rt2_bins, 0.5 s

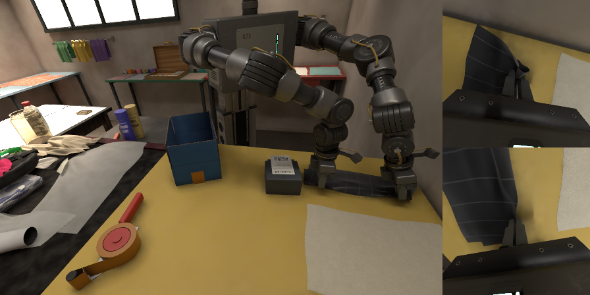R 528 13 823, 3 4 -100, 76 -65 0, 2. L 682 195 821, 23 26 -94, 76 -65 0, 9. Base. Camera 909 -500 1366, -79 29 -54, 40 91 -8

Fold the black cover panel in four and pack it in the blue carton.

0 128 129 134 128 128 130 185 128 128 135 128 130 128 184 128 128 128
